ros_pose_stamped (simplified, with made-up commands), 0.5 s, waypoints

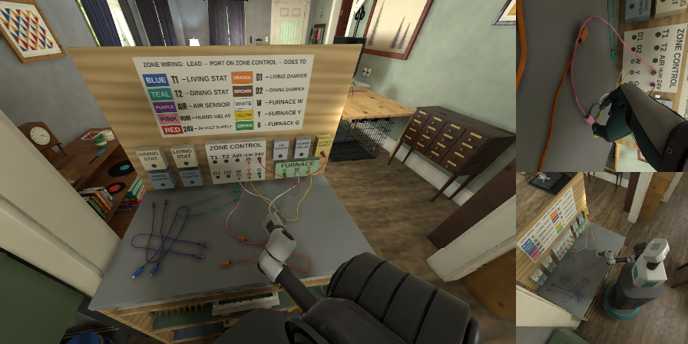R 348 -391 894, 7 -68 -73, 99 10 0, 18, tips 15 24 124, 15 70 125, 6 44 74, -10 40 66, -21 39 60. Base. Head -38 39. Camera 58 -56 1554, 61 -47 -63, -61 -79 0
pose: {position: {x: 0.3485, y: -0.3909, z: 0.8935}, orientation: {x: 0.624, y: 0.690, z: -0.247, w: 0.272}}
gripper: {position: 0.0175}
thumb: {thumb_x: 0.0151, thumb_y: 0.0243, thumb_z: 0.1240}
index: {index_x: 0.0151, index_y: 0.0700, index_z: 0.1252}
middle: {middle_x: 0.0059, middle_y: 0.0436, middle_z: 0.0740}
ring: {ring_x: -0.0099, ring_y: 0.0401, ring_z: 0.0662}
little: {little_x: -0.0214, little_y: 0.0390, little_z: 0.0597}
base: {forward: 0.0000, left: 0.0000, turn_left: 0.000}
head: {pan: -0.657, tilt: 0.682}

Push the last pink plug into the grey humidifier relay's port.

pose: {position: {x: 0.3499, y: -0.4120, z: 0.8675}, orientation: {x: 0.619, y: 0.695, z: -0.246, w: 0.271}}
gripper: {position: 0.0170}
thumb: {thumb_x: 0.0154, thumb_y: 0.0238, thumb_z: 0.1240}
index: {index_x: 0.0150, index_y: 0.0702, index_z: 0.1251}
middle: {middle_x: 0.0057, middle_y: 0.0430, middle_z: 0.0745}
ring: {ring_x: -0.0099, ring_y: 0.0401, ring_z: 0.0663}
little: {little_x: -0.0208, little_y: 0.0394, little_z: 0.0599}
head: {pan: -0.658, tilt: 0.682}
